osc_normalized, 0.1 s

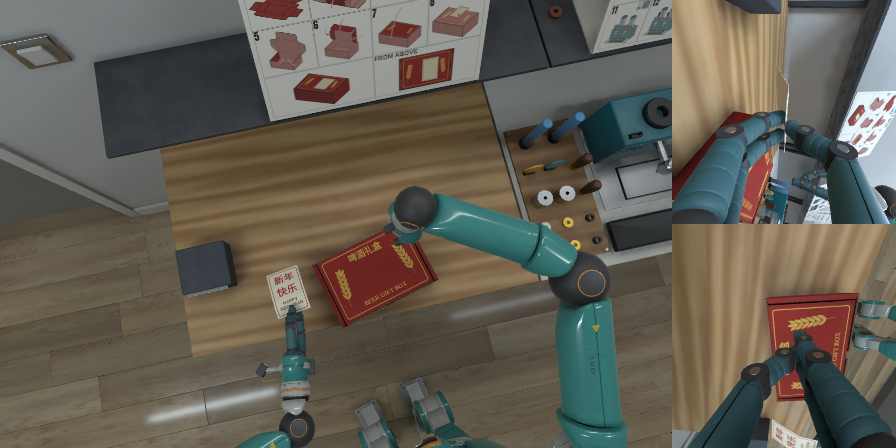R 589 -155 188, -1 -1 -100, -100 -1 1, 0, tips 0 16 142, 12 19 157, -12 19 157. L 530 130 146, 90 -35 -25, 25 -4 97, 0, tips 0 8 144, 12 -5 146, -12 -4 146. Base. Camera 496 38 1193, 16 -8 -98, -43 -90 0

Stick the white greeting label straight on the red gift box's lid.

[0.000, 0.000, 0.000, 0.000, 0.000, 0.000, 1.00, 0.000, 0.000, 0.000, 0.000, 0.000, 0.000, 0.000, 0.000, 0.000, -0.028, -0.141, 0.003, -0.003, -0.003, 0.015, 0.99, 0.000, 0.000, 0.000, 0.000, 0.000, 0.000, 0.000, 0.000, 0.000, 0.000, 0.000, 0.000]
